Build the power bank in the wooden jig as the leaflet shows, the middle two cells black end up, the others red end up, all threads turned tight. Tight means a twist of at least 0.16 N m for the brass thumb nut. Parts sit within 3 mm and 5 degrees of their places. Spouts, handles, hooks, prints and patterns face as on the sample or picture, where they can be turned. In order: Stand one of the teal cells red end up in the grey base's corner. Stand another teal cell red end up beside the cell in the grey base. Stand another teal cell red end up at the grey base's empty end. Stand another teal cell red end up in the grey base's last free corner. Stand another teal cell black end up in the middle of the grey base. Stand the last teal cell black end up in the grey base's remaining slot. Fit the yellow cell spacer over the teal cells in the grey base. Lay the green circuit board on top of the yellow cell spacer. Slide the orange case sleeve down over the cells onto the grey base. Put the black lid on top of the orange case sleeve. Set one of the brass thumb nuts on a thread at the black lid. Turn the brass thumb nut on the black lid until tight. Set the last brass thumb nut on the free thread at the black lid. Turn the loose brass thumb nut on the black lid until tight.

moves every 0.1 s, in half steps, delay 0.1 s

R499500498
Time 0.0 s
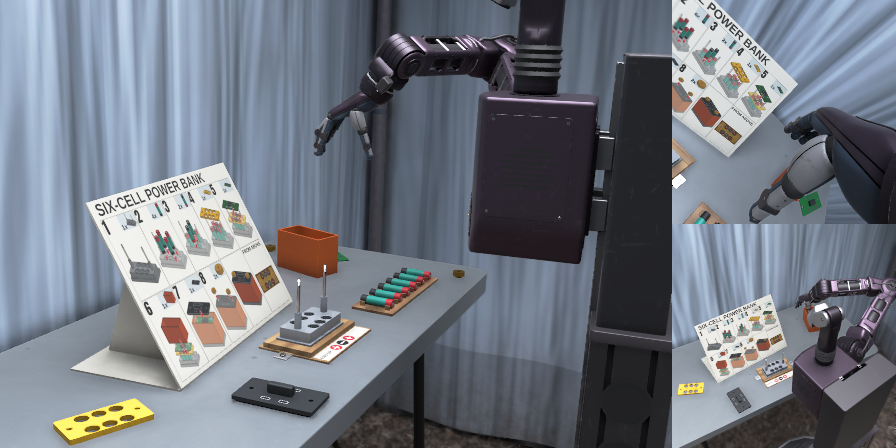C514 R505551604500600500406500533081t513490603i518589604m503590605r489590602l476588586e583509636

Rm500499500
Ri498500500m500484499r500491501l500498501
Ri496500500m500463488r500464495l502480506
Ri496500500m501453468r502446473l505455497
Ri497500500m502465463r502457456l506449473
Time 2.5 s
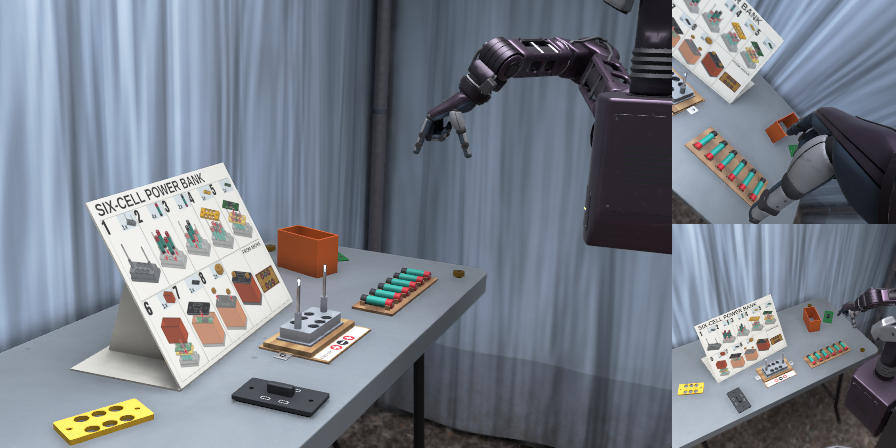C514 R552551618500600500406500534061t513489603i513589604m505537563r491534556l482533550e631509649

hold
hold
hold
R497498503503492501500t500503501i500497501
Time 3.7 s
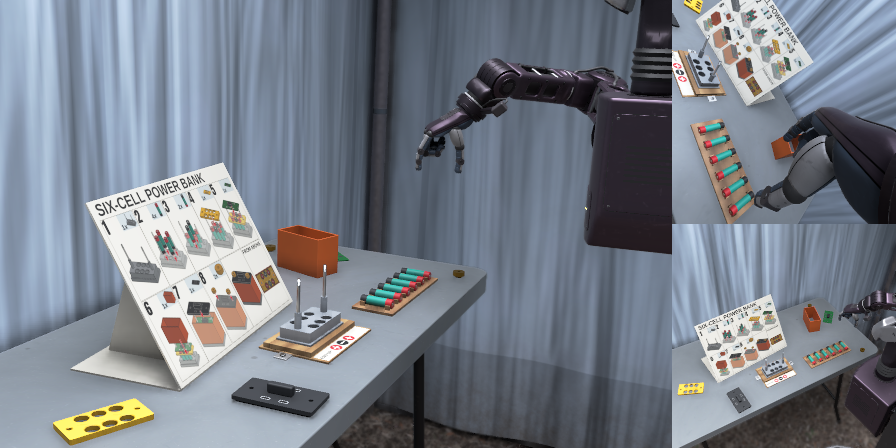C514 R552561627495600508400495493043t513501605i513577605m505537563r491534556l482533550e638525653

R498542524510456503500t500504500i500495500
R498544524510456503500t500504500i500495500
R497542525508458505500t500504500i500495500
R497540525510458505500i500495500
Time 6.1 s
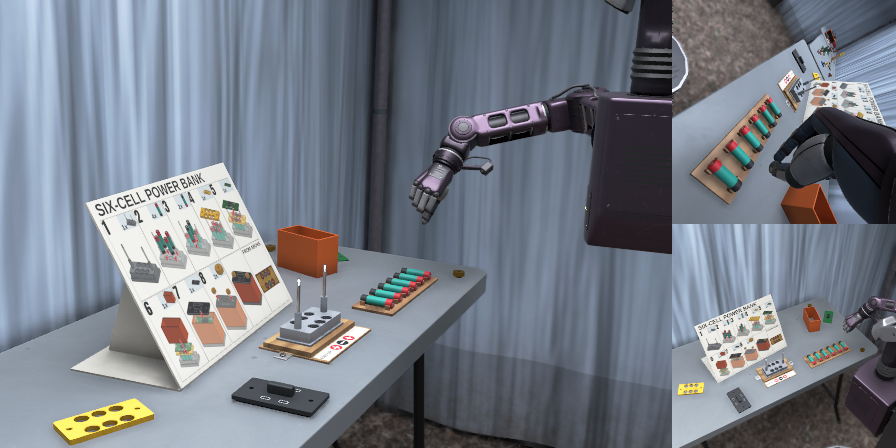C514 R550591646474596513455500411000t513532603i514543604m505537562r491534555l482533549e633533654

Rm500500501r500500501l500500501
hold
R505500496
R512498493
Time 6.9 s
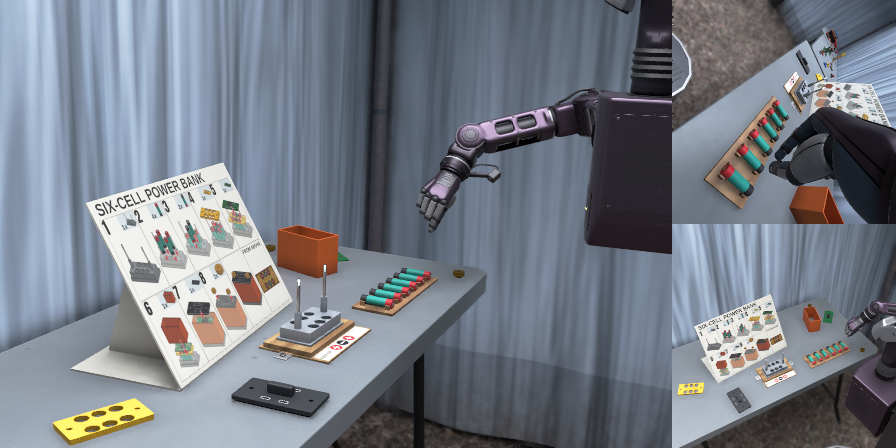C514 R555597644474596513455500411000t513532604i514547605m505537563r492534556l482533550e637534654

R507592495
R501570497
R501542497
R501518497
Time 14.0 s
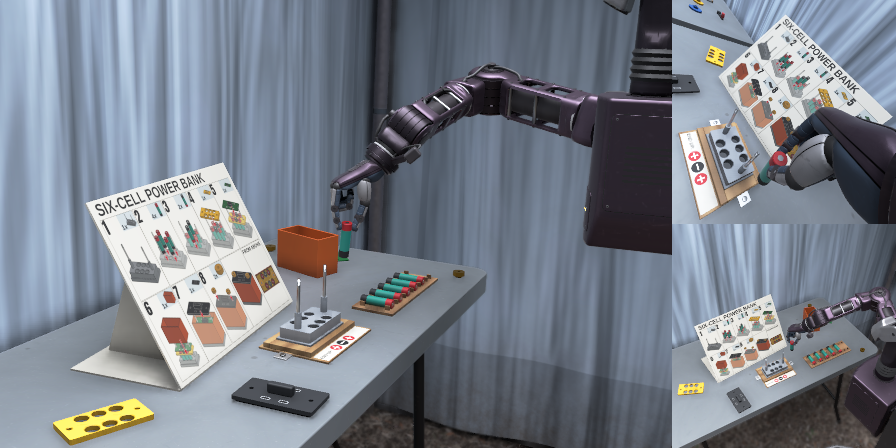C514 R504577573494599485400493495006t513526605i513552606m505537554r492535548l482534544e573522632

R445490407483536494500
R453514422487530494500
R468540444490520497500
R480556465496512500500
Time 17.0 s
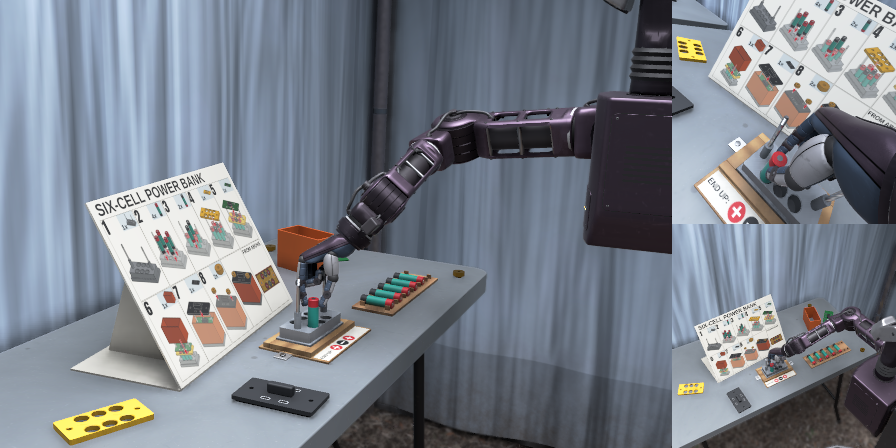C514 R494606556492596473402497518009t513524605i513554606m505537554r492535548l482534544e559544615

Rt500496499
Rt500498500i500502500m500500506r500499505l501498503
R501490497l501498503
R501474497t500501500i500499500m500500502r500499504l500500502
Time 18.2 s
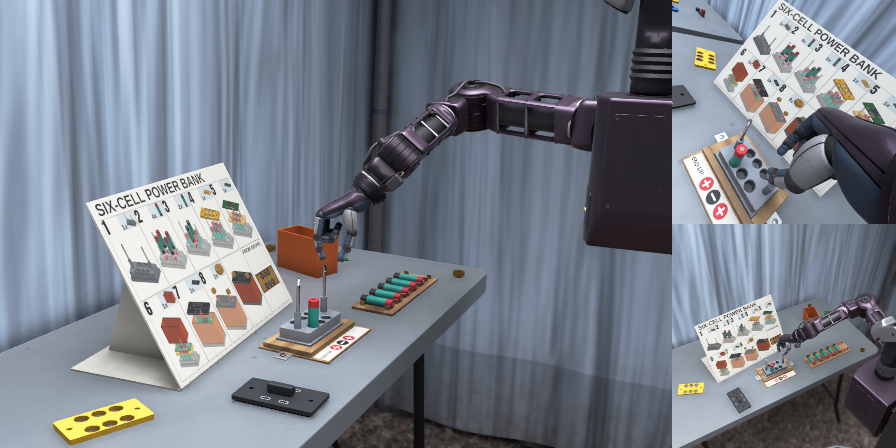C514 R503589571492598481400491496008t513525604i513553606m505537563r492534555l482533550e571529631

R555502577517464506500t499504500i500495500
R555502577517464506500t500504500i501495500
R554502574517464506500t500504500
R554502574517462506500i501496499
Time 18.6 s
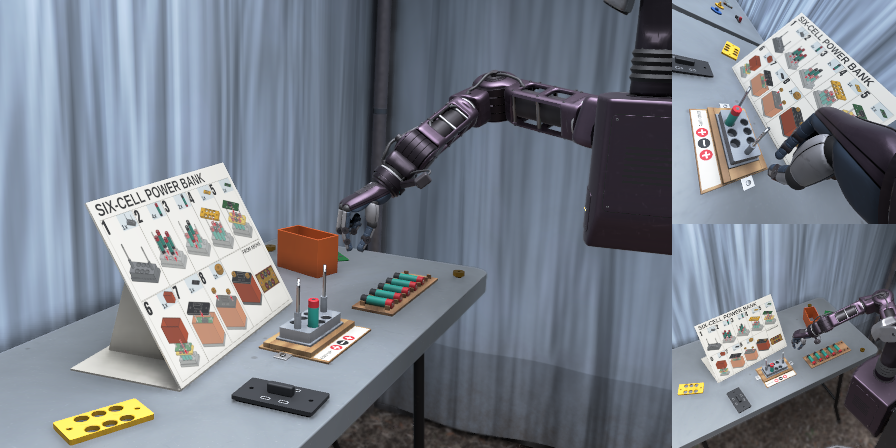C514 R512590585491599489404489474001t513529604i513548606m505537563r492534555l482533550e581526640

R553502576517462506500t501507498i501491497m500500498r500500499l501500498e570476533
R553502576517462506500t500501500i499500500m499500500r500499500l501500500e577488535
R553502576517464506500i499503501r500500501e579504532
R554502576519462506500m500500501r500500501e582520531
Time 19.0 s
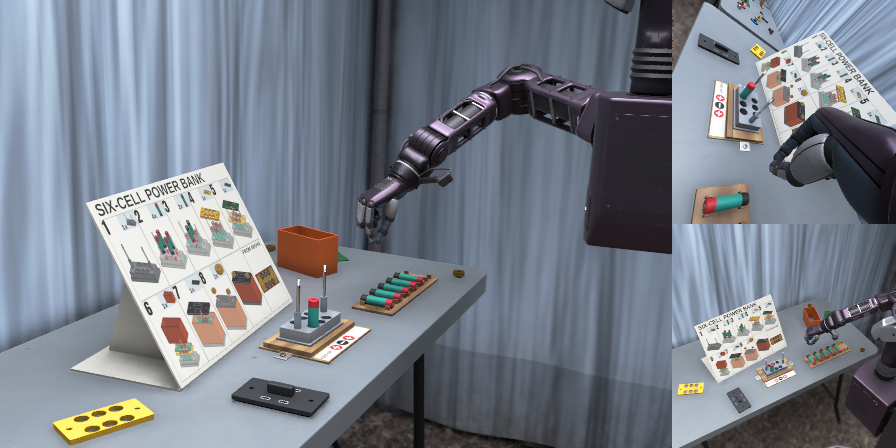C514 R523590602488599498415489448000t513532604i514545605m505537562r492533555l482533550e599523648

R553502576520462507500e583538528
R554502576520462507500
R555502577517462506500
R557502577517462506500
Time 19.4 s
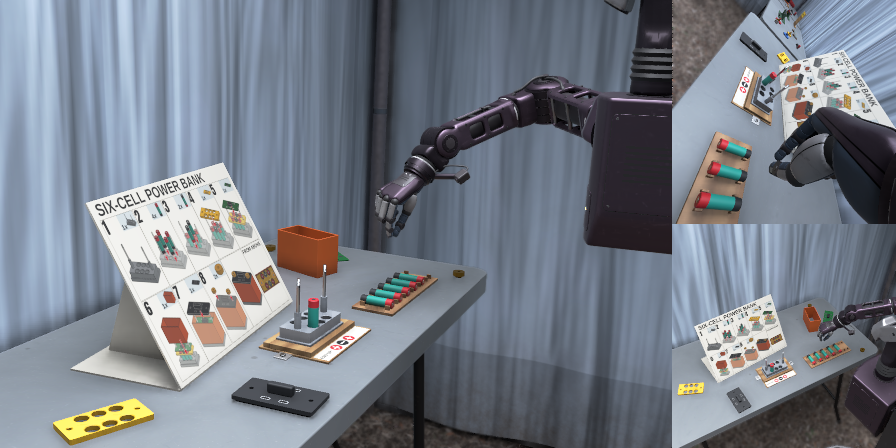C514 R532591616483598506429492430000t513531604i513547606m505537563r492534556l483533550e611528653

R555502577517462506500
R554502576517464506500
R546502566515468505500
R535502553512476504500
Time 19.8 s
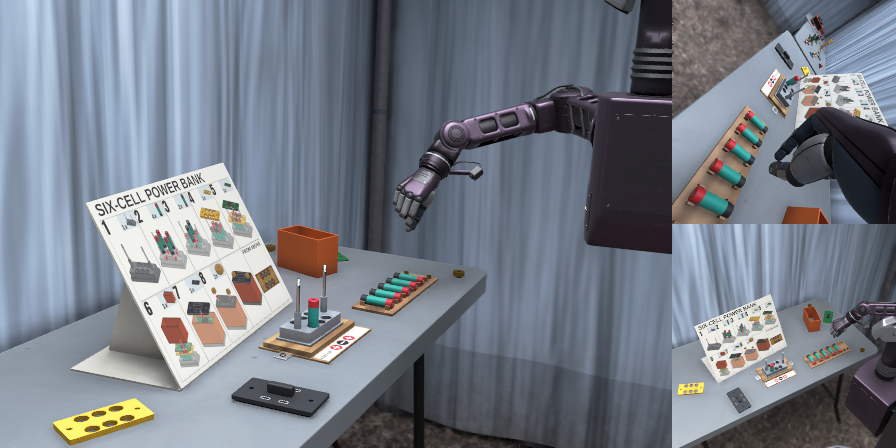C514 R543591632476596511449498414000t513531604i513547606m505537563r492534556l483533550e627533654

R521502533508484503500
R510500515
hold
hold
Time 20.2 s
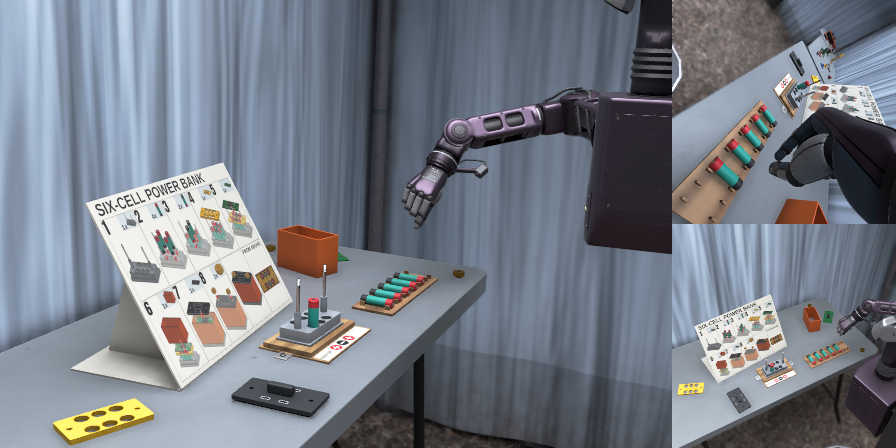C514 R546591637474596513456500410000t513531604i513547606m505537563r492534556l483533550e630534654

hold
R508498493
R517504487
R532532482
R537568479
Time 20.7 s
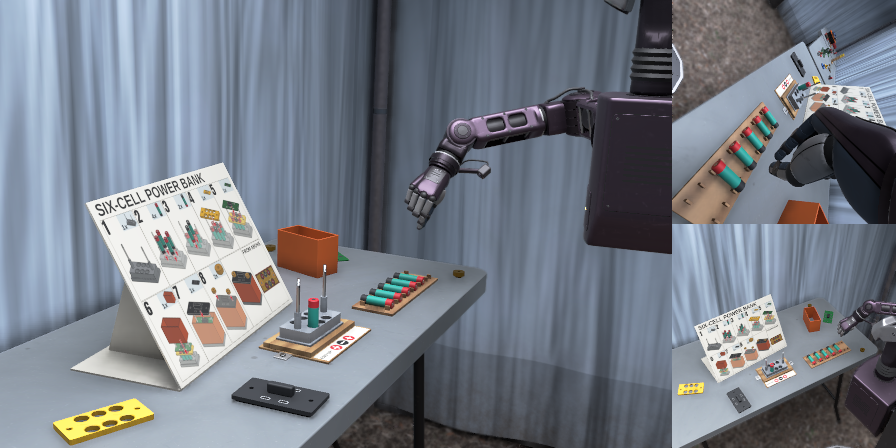C514 R549593636474596513456500410000t513531604i513547606m505537563r492534556l483533550e632535654

R530594484
R514598491e484516502
R503582497e473514502
R499556498e479508502
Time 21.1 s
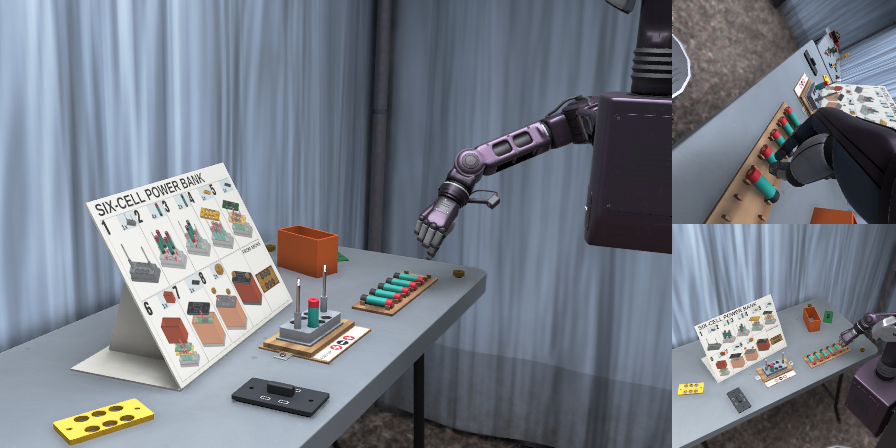C514 R552611634474596513456500410000t513531604i513547606m505537563r492534556l483533550e630538654

R501528497
R501510497
hold
hold
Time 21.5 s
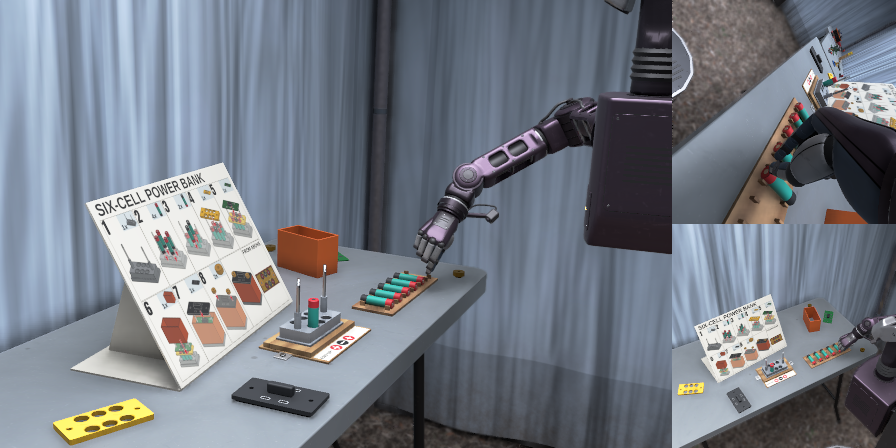C514 R553615634474596513456500410000t513531604i513547606m505537563r492534556l483533550e629539654

hold
R498514501
R496526501
R489528504
R484516508
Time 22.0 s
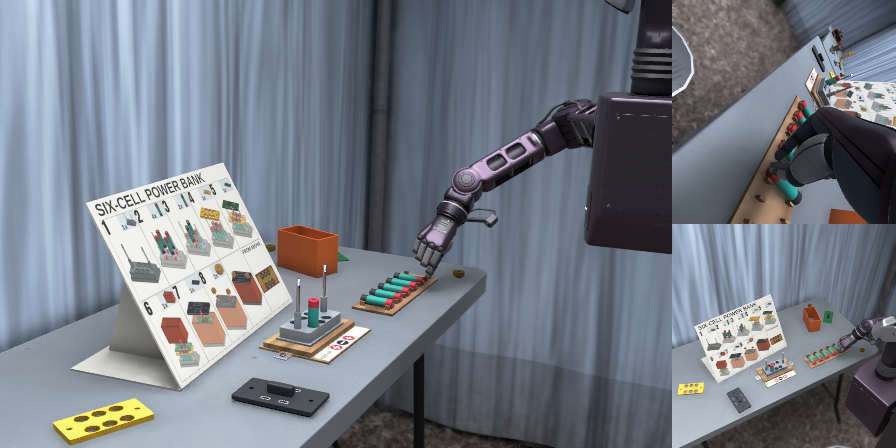C514 R552618634474596513456500410000t513531604i513547606m505537563r492534556l483533550e628540654

R482506509
R481500507t500494500i499506500
R486500503t500488500i499512500
hold
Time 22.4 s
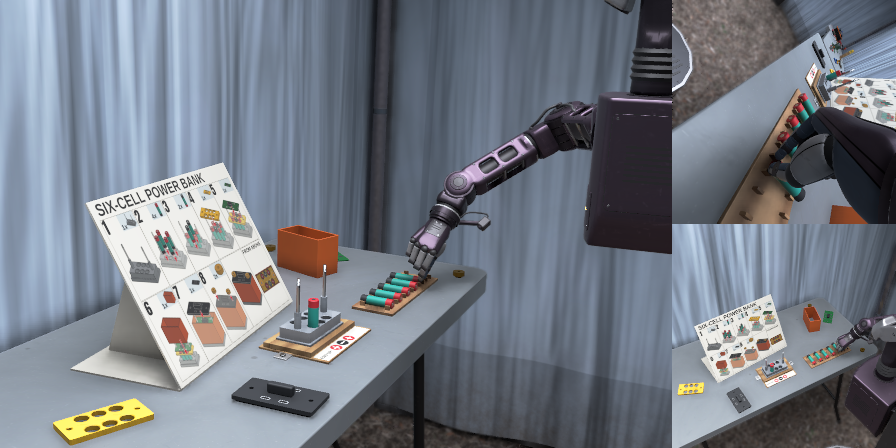C514 R548619636474596513456500410005t513526604i513552606m505537563r492534556l483533550e623541654

hold
R502498499
hold
hold
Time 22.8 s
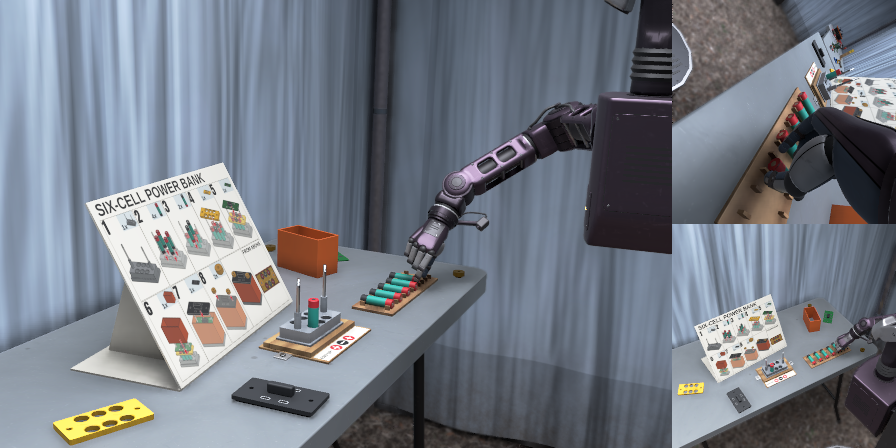C514 R548619636474596513456500410016t513519604i513559606m505537563r492534556l483533550e623541654

hold
R499500498
R494504500
R488508502
R485510506
R485510506
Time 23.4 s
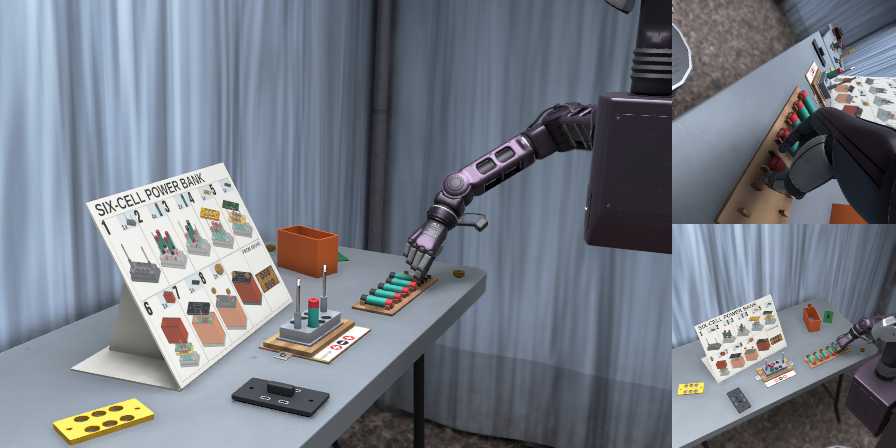C514 R547620637474596513456500410016t513519604i513559606m505537563r492534556l483533550e621542654

hold
hold
hold
Rt500506500i500494500
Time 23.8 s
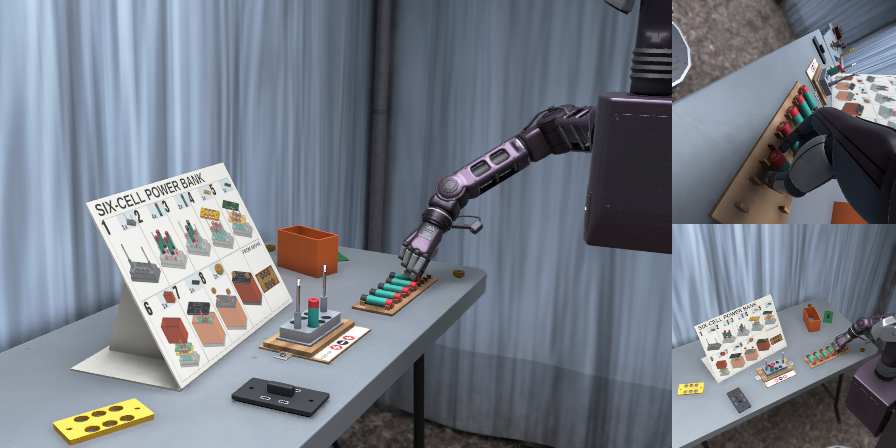C514 R546622638474596513456500410016t513519604i513559606m505537563r492534556l483533550e620543654

hold
Ri500494500
Rt500504500i501493500
Rt500504500i501494500
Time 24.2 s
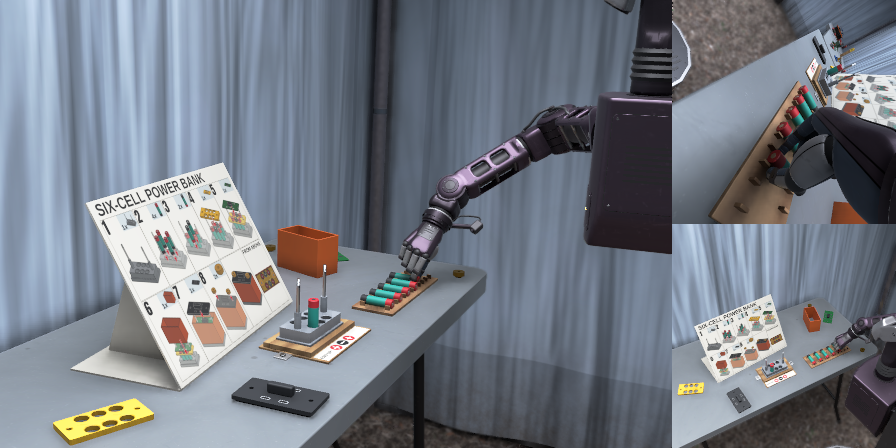C514 R546622638474596513456500410008t513524605i513553606m505537563r492534556l483533550e620543654

Rt500502500i500497499m500500499r500500499l500500499
R499500498t500502499m500500498r500500498
Rl500500498
Rm500500498
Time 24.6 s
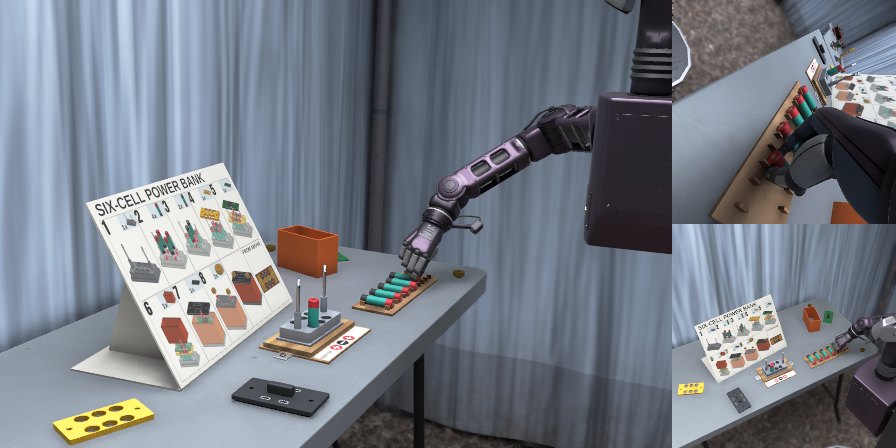C514 R546622638474596513456500410008t512524605i513552606m505537561r492534555l482533549e620543654

hold
hold
R499488498
R499478498
R499468498
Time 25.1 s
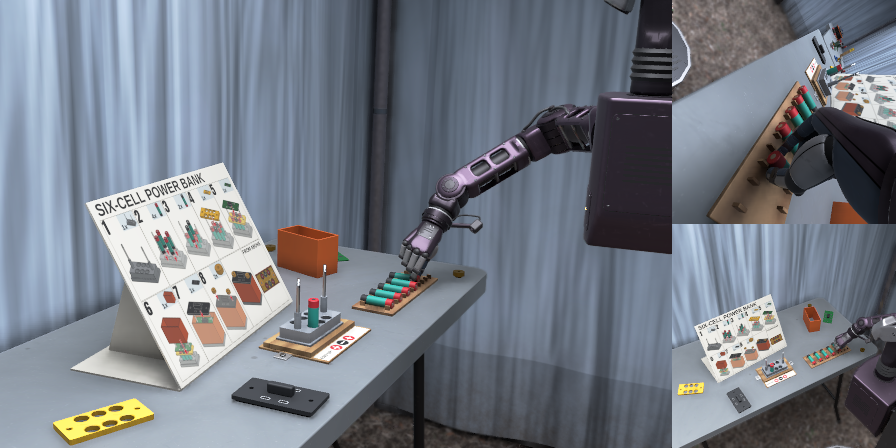C514 R545621638474596513456500410008t513524604i513552606m505537560r492534554l482533548e620543654

R500468500
R496466501
R496468501
R494468500
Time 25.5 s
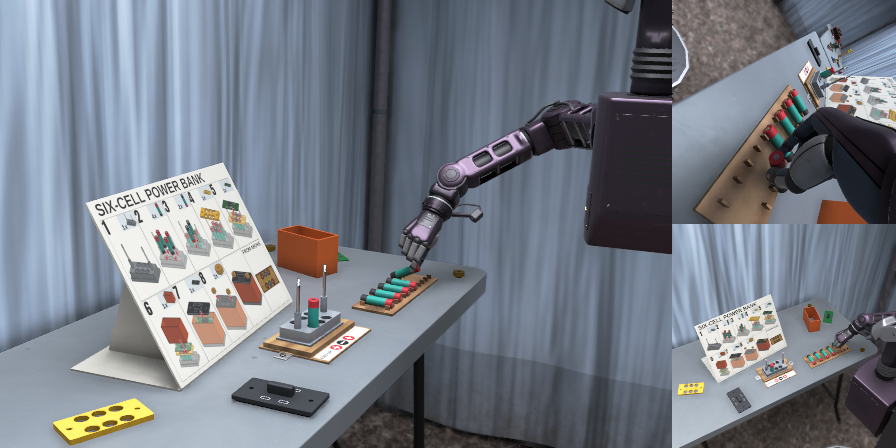C514 R545615638474596513456500410008t512524604i513552606m505537560r492534554l482533548e622541654

R496472500
R496482500
R499492498
hold
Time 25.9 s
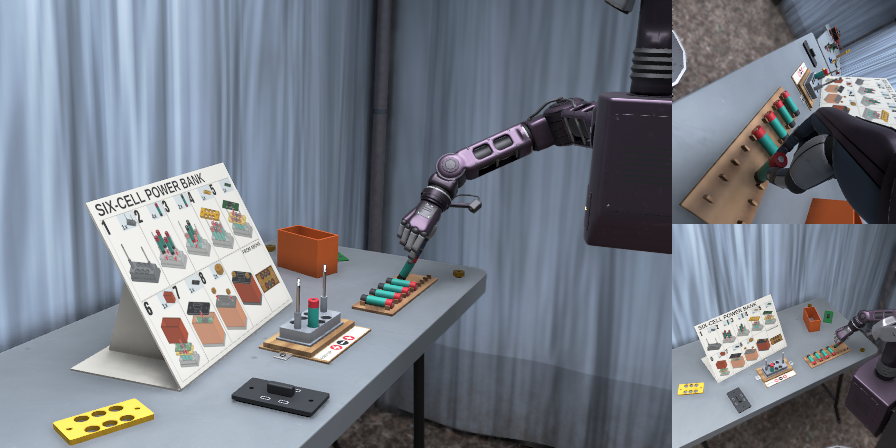C514 R544610638474596513456500410008t513524604i513552606m505537560r492534554l482533548e623539654

hold
R499482498t501505499i500496499r500500499e503488501
R499462496t501508498i501493498m500500498r500500498l500501498
R494438489500502500500m500500497l500500498
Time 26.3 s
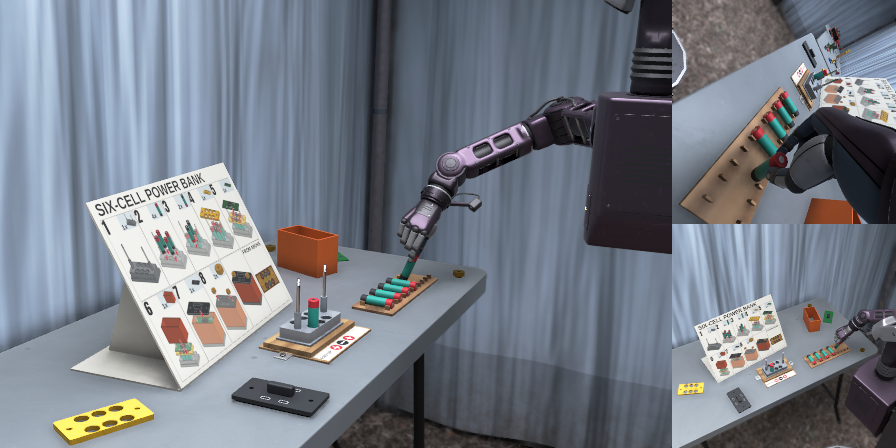C514 R544609638474596513456500410007t513524604i513552606m505537560r492534553l482533548e623539654

R489430483499502498500t501508498i501492498r500500498l500500498
R477426468498502494500m500500497r500500498l500500498
R465432453495502493500r500500498
R448442432494502489500m500500498r500501498e445468495
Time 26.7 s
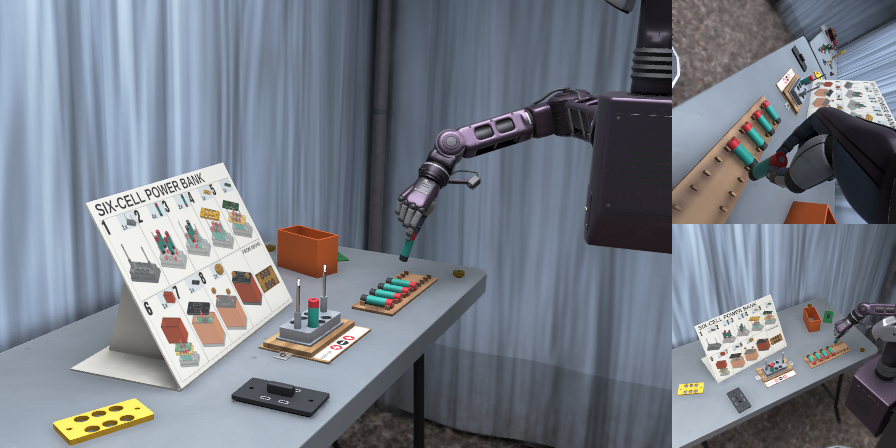C514 R540594633476596512454500411007t513525604i513551606m506537556r492534551l482533545e622533654

R436454417491504488500e424466491
R428464406491504488500e406464482
R426470402491504486500t501508498m500500499r499501499l500501499
R426472402491504486500
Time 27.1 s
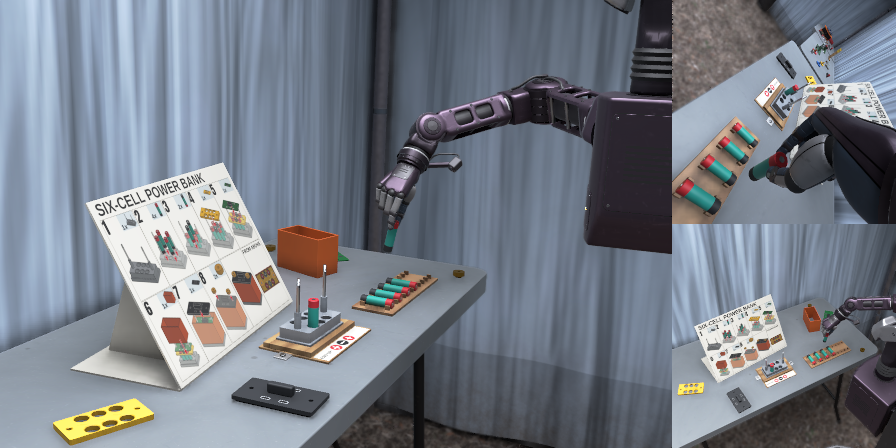C514 R528587616485599507452499412007t513525604i513551606m506537555r492535549l482534545e605527651

R427474404491506486500
R426474402491506488500
R426474402491504488500e405480446
R426472402491504488500e404484438
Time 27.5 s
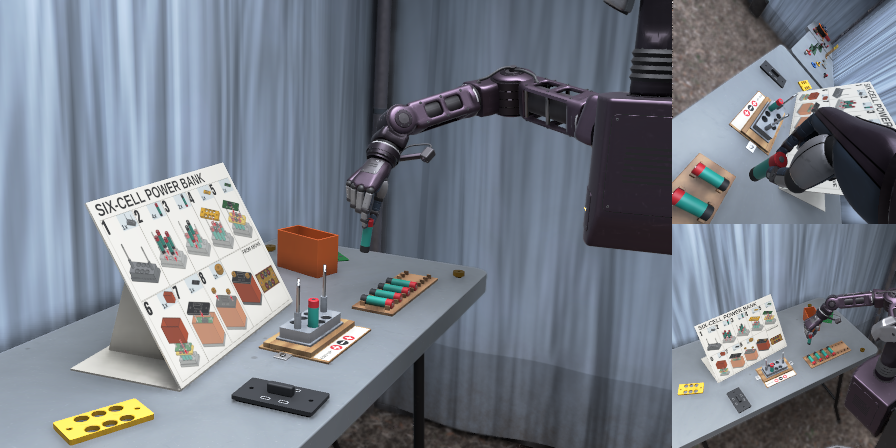C514 R514582598494600502449498414007t513525604i513551606m506537554r491535549l482534544e586523642

R426472402491504488500e410484432
R429474403491506488500
R429474403491506486500
R427476404491506486500
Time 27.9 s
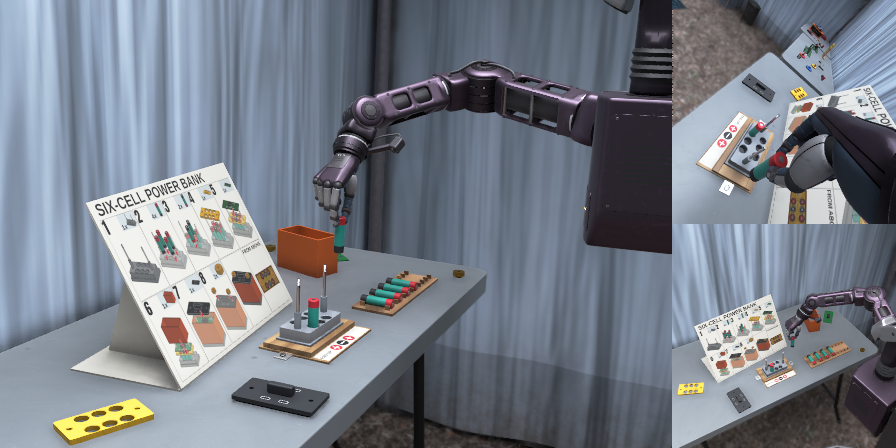C514 R501577580503600496446498416007t513525604i513551606m506537554r491535549l482534544e569521628

R427482404491504488500
R438502415492504490500e435522407
R450524429495504491500
R465546453496502495500
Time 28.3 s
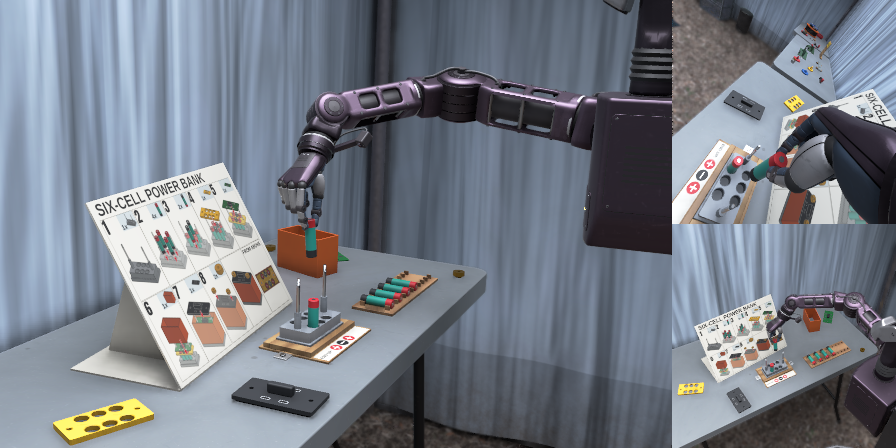C514 R490576564511599491444498417007t513525604i513551606m506537554r491535549l482534544e559524614

R479560472e477556462
R491560486e489550483
R498548494500502500500
R501528497
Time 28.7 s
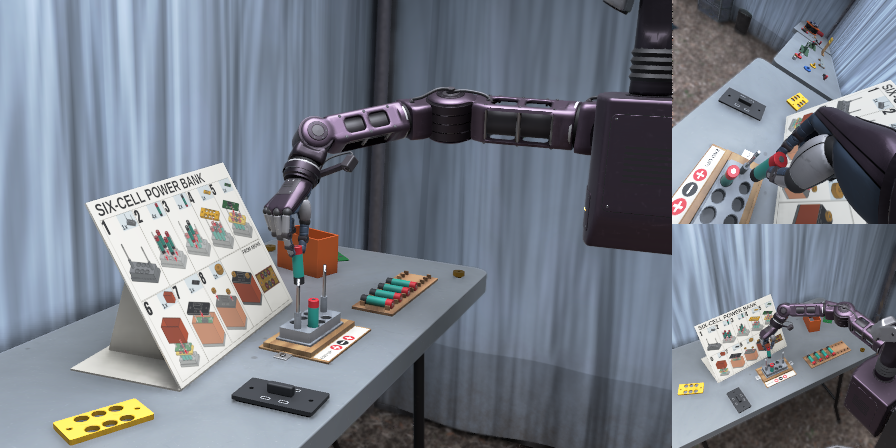C514 R486587559513599489444498417007t513525604i513551606m506537554r491535549l482534544e554533605

hold
hold
hold
hold
hold
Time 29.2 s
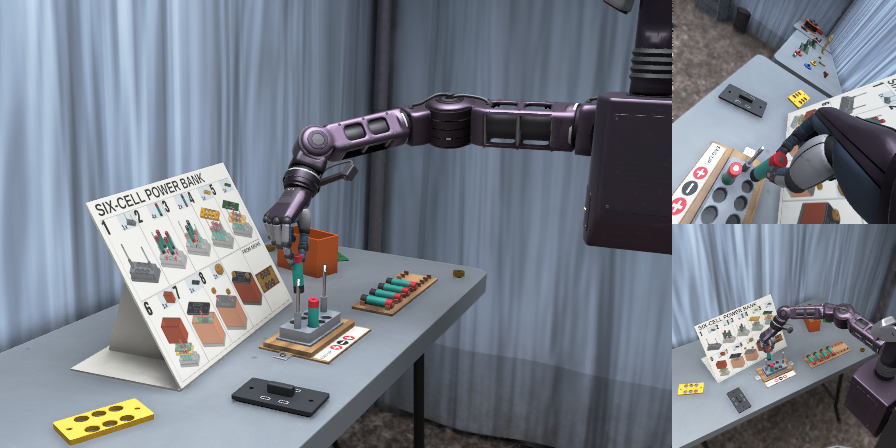C514 R486589559512599489443498418007t513525604i513551606m506537554r491535549l482534544e554536605

R503508497504500511500
R503522497507500519500
R504540499506500517500
R504554499
R503554497
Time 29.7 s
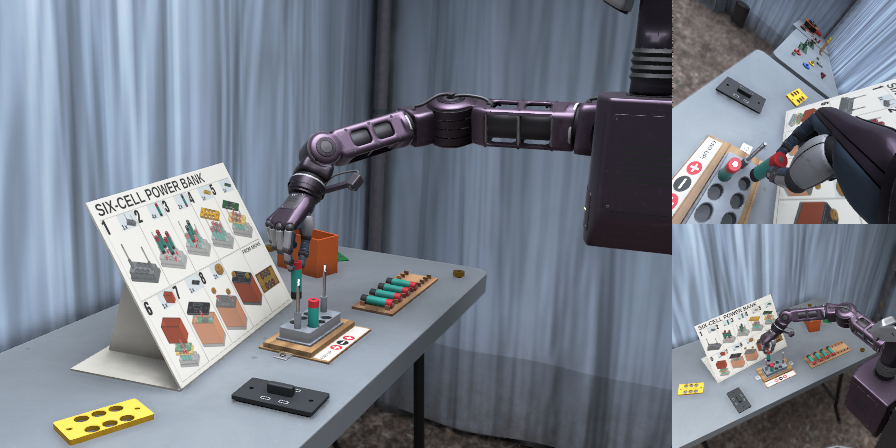C514 R486593559504600492443496418007t513525604i513551606m506537554r491535549l482534544e555536608

R501546497
R501534497
R502528499
R501524497
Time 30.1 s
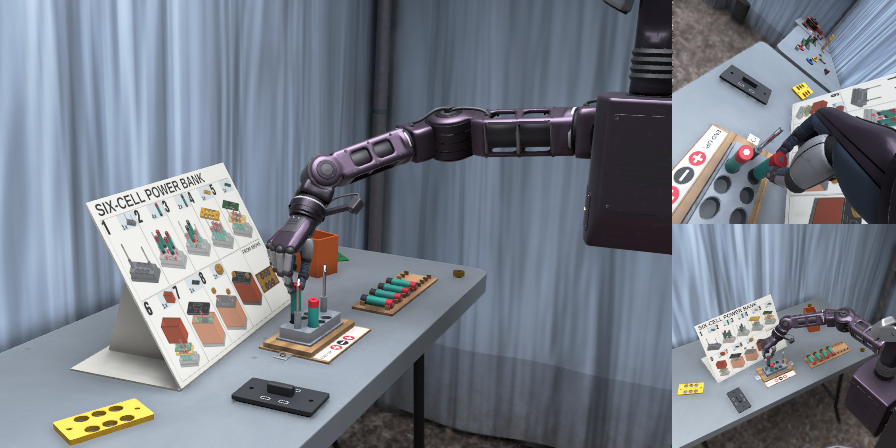C514 R486602559504600492443496418007t513525604i513551606m506537554r491535549l482534544e555542607

R501520497
R501512497
hold
R501500497501500502500
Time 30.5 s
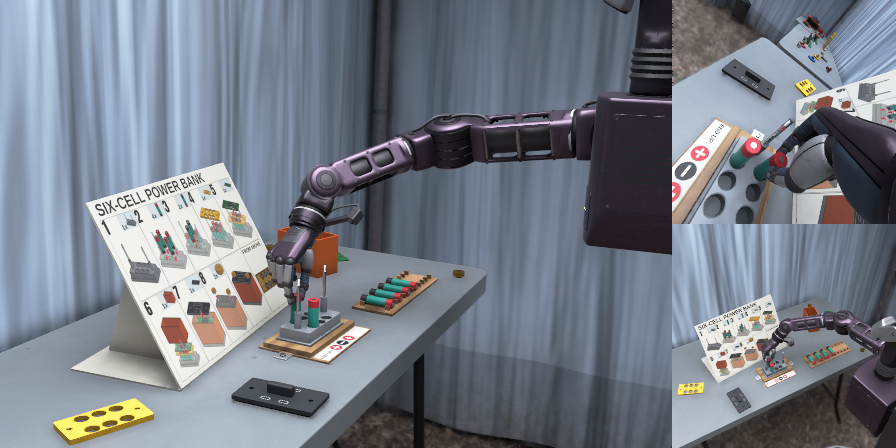C514 R486607559504600493443496418007t513525604i513551606m506537554r491535549l482534544e555545606

R501498497
hold
hold
hold
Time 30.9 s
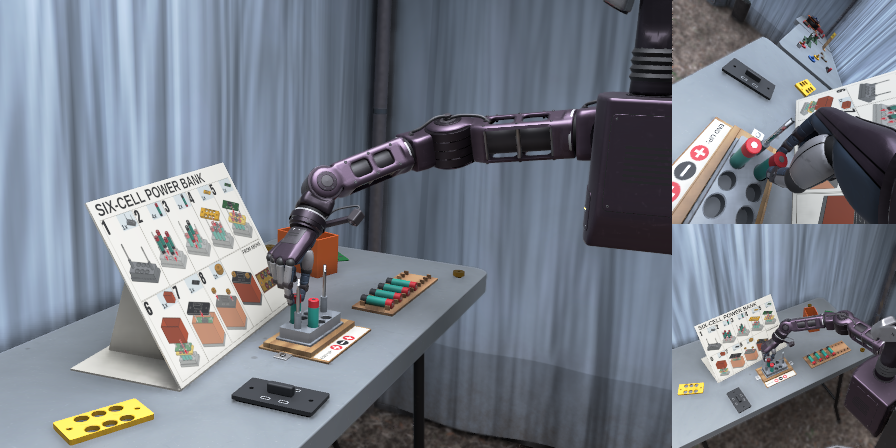C514 R486607559503600493443496418007t513525604i513551606m506537554r491535549l482534544e555545606

Rt500506499i501494498
Rt500502500i500498500
Rt500499500i500501500
Rt500497500i499503500
R501498497t500495500i499505500
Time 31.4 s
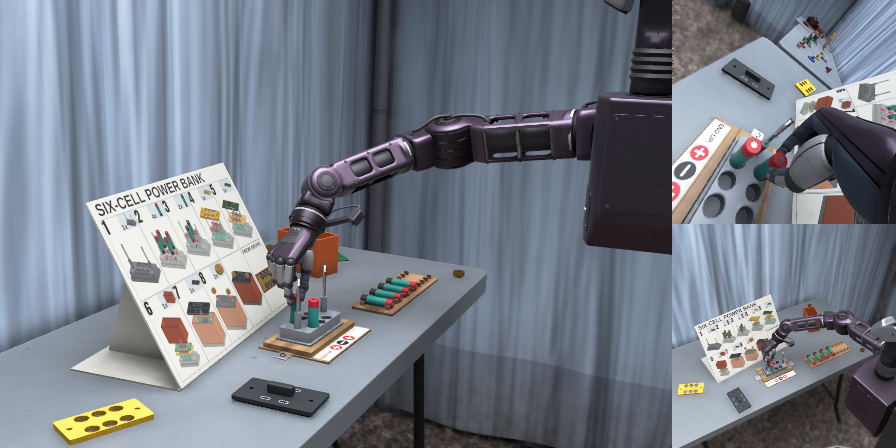C514 R486607559503600493443496418008t513524605i513552606m506537554r491535549l482534544e555545606

Ri500504500
Rt500499500i500504500m500499502r500500502l500499502
Rt500501500m500500504l501498503
R502488499m500500503r501498503l501499505
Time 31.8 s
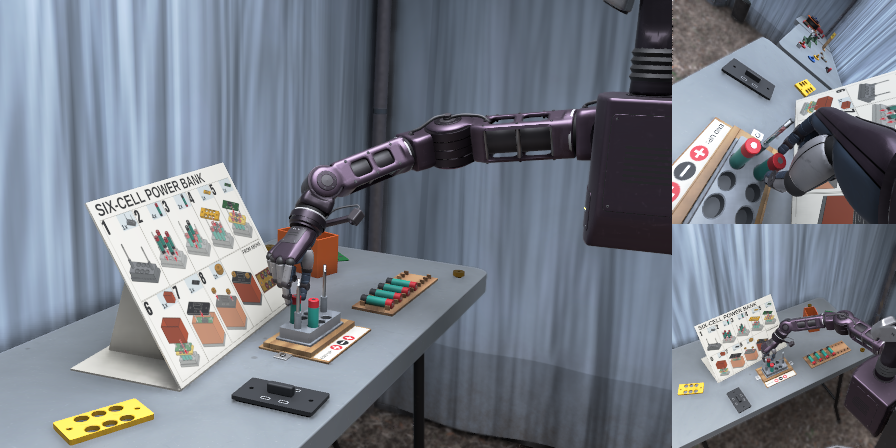C514 R486606559503600493443496418014t513520605i513557606m506536555r491535550l482534545e555545606

R502470499m500500502r500498503e500476506
R505448502m500500502r500499503e498458511
R508432505
R516426515503500501500m500500502r500500502l500500501
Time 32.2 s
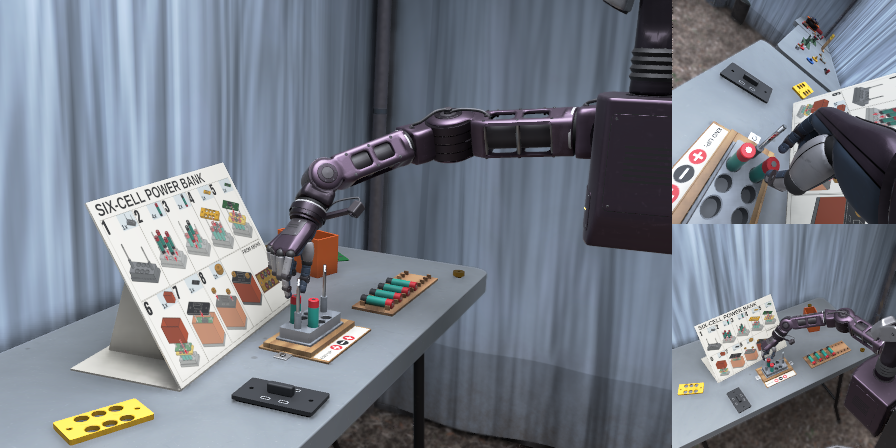C514 R486600560503600493443496418014t513521605i513558606m506536559r492533553l482533549e555539609

R529430525503498503500m500500502
R547448544504498505500t500506500i501492500m500500503
R567474564505496509500
R579502579508494510500i501492499e568470588
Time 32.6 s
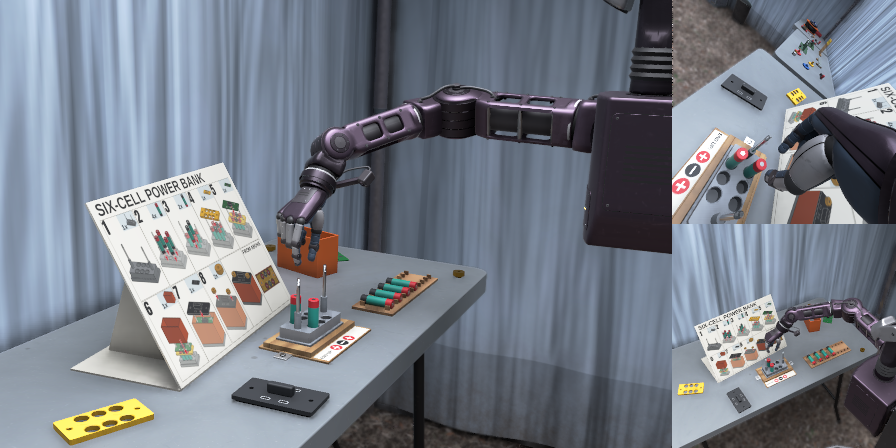C514 R492588566500600495444496417009t513524605i513555606m506536561r492533555l482533550e562529621

R585524583508494510500t500505500i500494499
R585538583508494510500t500505500
R584542581508494510500t500502499
R584544581511494511500t500506498i501493498m500500499r500501500l500500499e585508566
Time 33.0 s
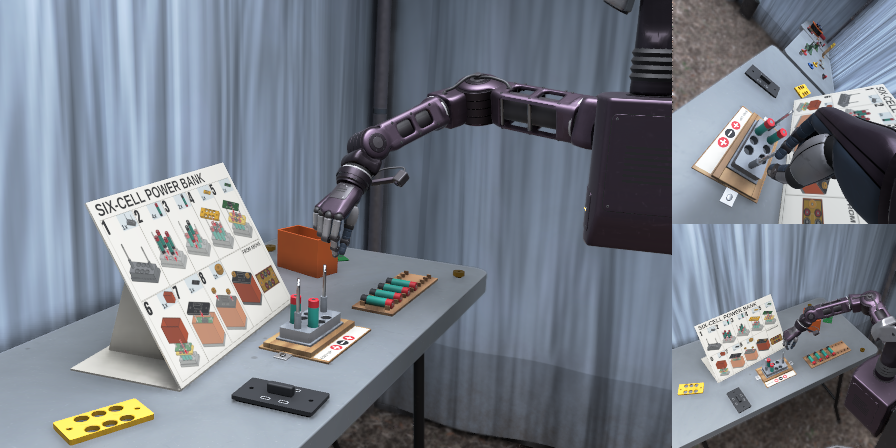C514 R508593583492600500448496415000t513530605i513547605m506536562r492533555l482533550e577528637

R584544581511496511500t500503499i501497499m499500500l501500500e589508560
R585544583510496509500t500508498i501493498m500500499r500501499l500500499e591512553
R584544581508494510500t501511496i502491496m500500497r500500498l500500498e595520547
R585544583508494510500t501512495i502489495l500500498
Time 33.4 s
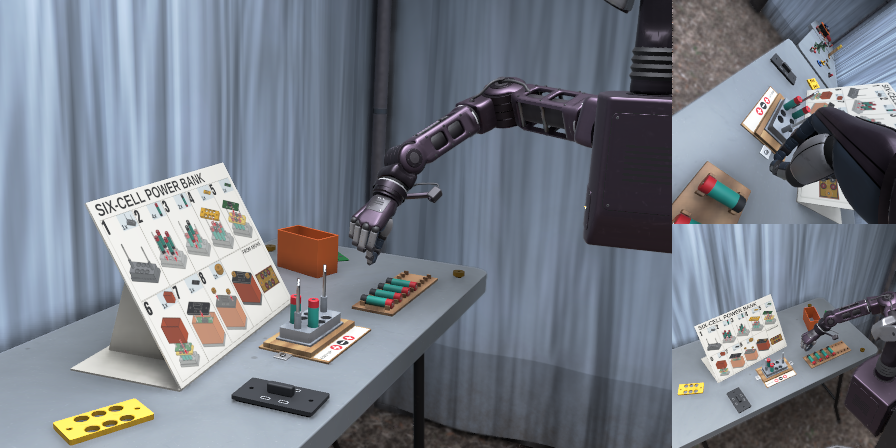C514 R523602599485599506450498413000t513534603i514543604m505536561r492534554l482533549e594531647

R585542583508494510500t500497501i499504501m500500502r500500501l500500501
R584542579510496509500
R578540575510496509500t500496501i499504501
R565534565507496508500t500498501r500500501
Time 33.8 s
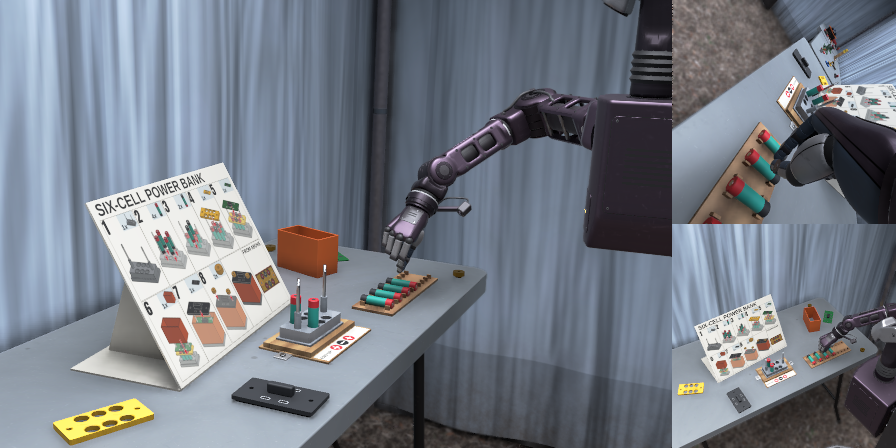C514 R537609614479597509453498412000t513533604i514545605m505536562r492534554l482533549e610536653

R551526549507496506500
R531516531
hold
hold
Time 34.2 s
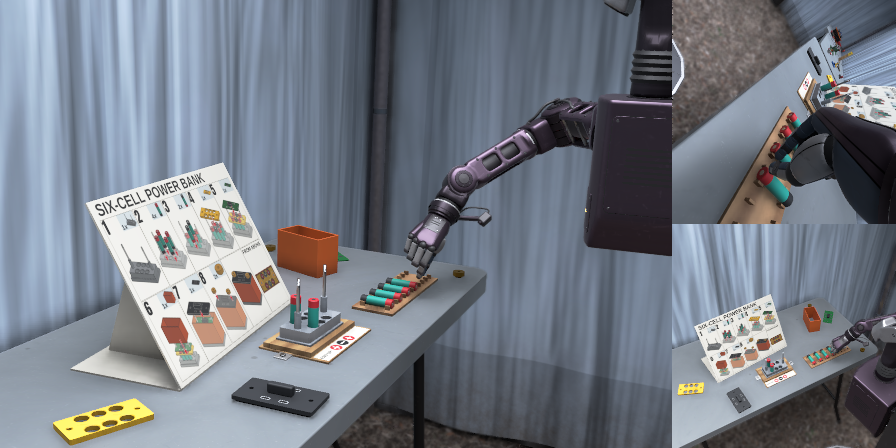C514 R548614625474596513456500410000t513531605i514547605m505536563r492534555l482533550e623540654

R499500498
Re500496500
hold
hold
